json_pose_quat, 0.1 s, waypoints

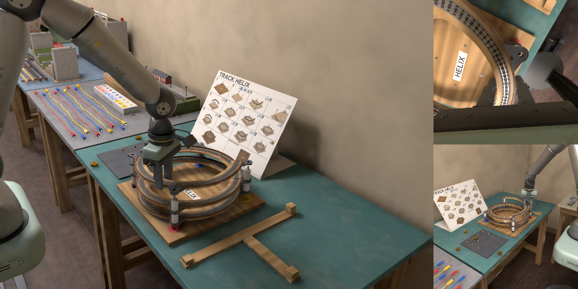R 449 -98 139, 1 1 -100, -87 -49 -1, 34. Base. Camera 37 -887 691, 53 72 -45, 81 -59 3
{"arm": {"position": [0.449, -0.098, 0.139], "rotation": [0.007, -0.862, 0.507, 0.001], "gripper": 0.034}, "base": [0.000, 0.000, 0.000]}

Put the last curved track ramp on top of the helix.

{"arm": {"position": [0.449, -0.098, 0.135], "rotation": [0.002, -0.866, 0.500, 0.001], "gripper": 0.000}}
